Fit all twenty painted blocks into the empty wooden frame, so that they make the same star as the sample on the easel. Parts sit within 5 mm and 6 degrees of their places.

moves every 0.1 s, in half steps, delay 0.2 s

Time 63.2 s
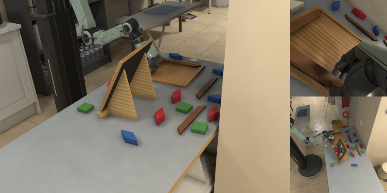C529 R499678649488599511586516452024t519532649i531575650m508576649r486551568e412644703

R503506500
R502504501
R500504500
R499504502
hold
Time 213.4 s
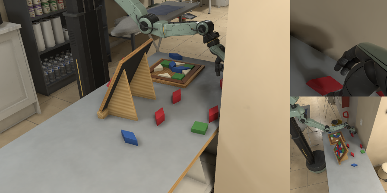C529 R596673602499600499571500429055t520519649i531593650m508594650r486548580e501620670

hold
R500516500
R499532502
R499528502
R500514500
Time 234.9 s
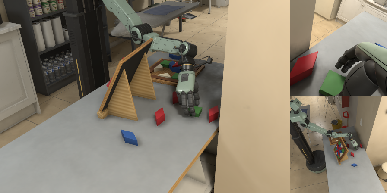C529 R548682542522597490457500410073t520510648i531602650m508602650r486549580e492626645

hold
hold
Rt500502500i500499500m500499500
Rt500506500i500495500m500495500
hold
Rt500506500i500495500m500495500
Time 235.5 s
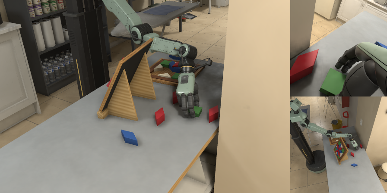C529 R548683542522597489457500410072t520511648i531601650m508602650r486549580e492626645

Rt500504500i500495500m500495500
Rt500504500i500495500m500495500
Rt500504500i500495500m500495500
Rt500504500i500495500m500495500
Rt500501500i500499500m500499500
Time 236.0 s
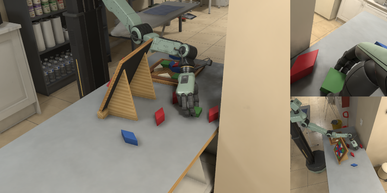C529 R548683542522597489457500410056t520518648i531593650m508593650r486549580e492626645

Rt500505500i500498500m500499500r500500498
Rt500510499i500497499m500497499r500500496
Rt500511499i500496499
Rt501511499i499494499m500494499r500500496
Rr500500497
Rr500500497
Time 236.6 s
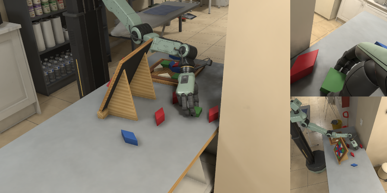C529 R548683542522597489457500410054t519519649i531592650m508592650r486549576e492626645

Rr500501497
hold
Rr500501497
R500492500e500492500
R500476500r500501497e500478500
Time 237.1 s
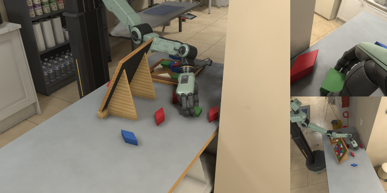C529 R548683542522597489457500410053t520519649i530592650m508592650r486550572e492626645

R500460500e500464500
R499450502e500460500
R499450502r500501499e500460500
R500458500e500460500
R500462500e500460500
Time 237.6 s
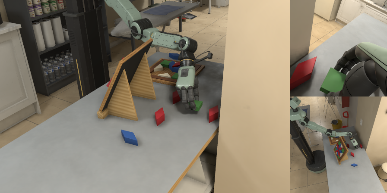C529 R548674542522597489457500410053t520519649i530592650m508592650r486551568e492619645

R500460500e500458500
R500466500e500458500
R502480501e501466498
hold
R500500500
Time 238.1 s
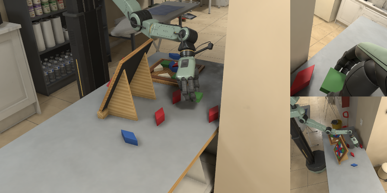C529 R548664541522597489457500410053t520519649i530592650m508592650r486551568e492608645

hold
hold
hold
R492500522
R482502545
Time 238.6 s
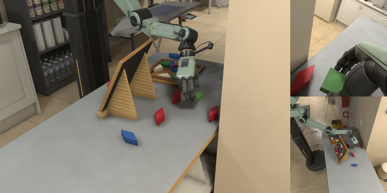C529 R548664542522597489457500410053t520519649i530592650m508592650r486551568e492606645

R475508560
R474506565500502500500
R471508568
R469508576
R465510588503502500500
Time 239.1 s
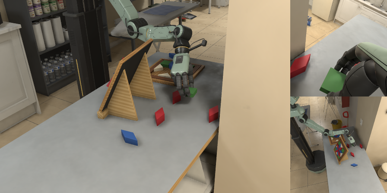C529 R543665555522597488456499410053t520519649i530592650m508592650r486551568e486621655

R461510598
R455510609502502501500
R453512617
R450514620502502501500
R452512619
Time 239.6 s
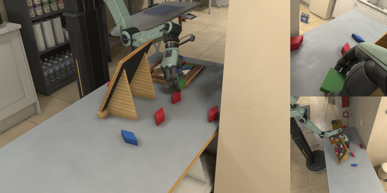C529 R532667582522597488454499411053t520519649i530592650m508592650r486551568e475639674

R452512619503502503500
R452514619
R450514620503502500500
R452512619503502500500
R453514615502502501500
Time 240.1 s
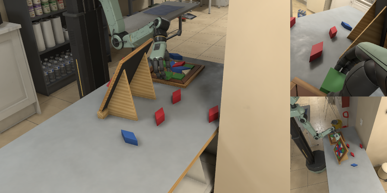C529 R519670615522597488453499412053t520519649i530592650m508592650r486551568e458651697

R459514604502502501500
R466512584
R474510559504502501500
R488506529
hold
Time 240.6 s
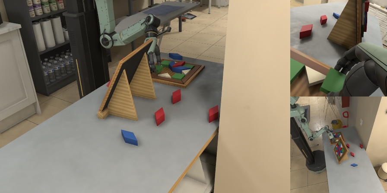C529 R508673642522597487451499413053t520519649i530592650m508592650r486551568e438654714

hold
hold
R499508502
R499516502499500502500
R500522500t500511499i500495500
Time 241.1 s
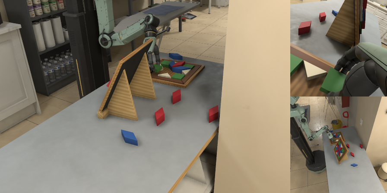C529 R507674644521597488451500413053t520519649i530592650m508592650r486551568e436654715

R500524500
R498514499
hold
hold
hold
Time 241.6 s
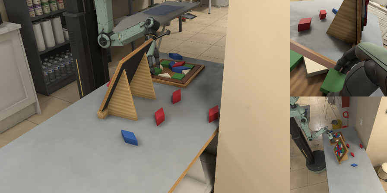C529 R507679644520597487451499413053t520519649i531591650m508591650r486551568e434654716

Rt500506499i500498499m500497499
Rt500501500i500500501m500500501
Rt500499500i500501500m500501500
Ri500501500
R500502500t500499500m500502500
Ri500502500m500502500
Rt500495500i500505500m500507500r500500501
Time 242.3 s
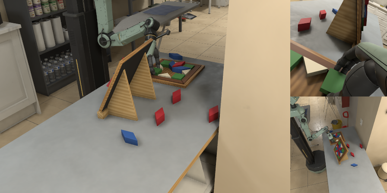C529 R507679644520597488451499413056t520517649i531593650m508592650r486551568e434654716

Rt500495500i500506500m500509500r500498505
Rt500497500m500509500r500499506
Rm500506500r500499506
Rr500499506
Rr500499505
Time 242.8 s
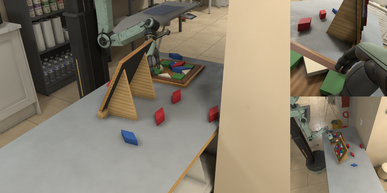C529 R507679644520597488451499413067t520513649i531598650m508600649r486550572e434654716

Rr500499504
Rm500500501
hold
R500494500m500499501
R500482500
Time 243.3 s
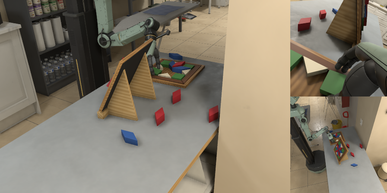C529 R507679644520597488451499413069t520513649i531599650m508602649r486549579e434654716

R501476498m500498500
R501476498
R489484488505500510500
R472492468515500526500m500499500
R468498460519500530500
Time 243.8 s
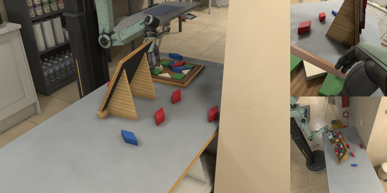C529 R506674644520597488451499413068t520513649i531599650m508600650r486549579e435654715

R476500466515500523500
R484500481508500515500
R492498494502500507500
hold
hold
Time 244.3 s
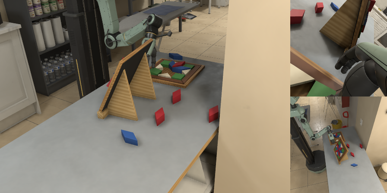C529 R499673637501600501451501413067t520513649i531599650m508599650r486549579e446654709

hold
R500504500
R500508500
R500510500
R500510500
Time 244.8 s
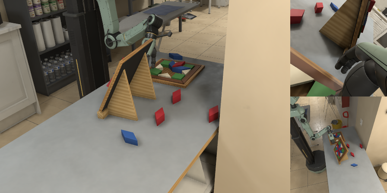C529 R499674637500600500451500413067t520513649i531599650m508599650r486549579e446654709

R500510500
R500514500t500501500
R500518500
R500500500
hold
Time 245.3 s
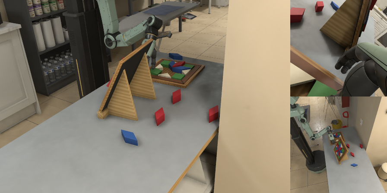C529 R499675637501600501451501413067t519512649i531599650m508599650r486549579e445654709

hold
hold
hold
hold
R502494501
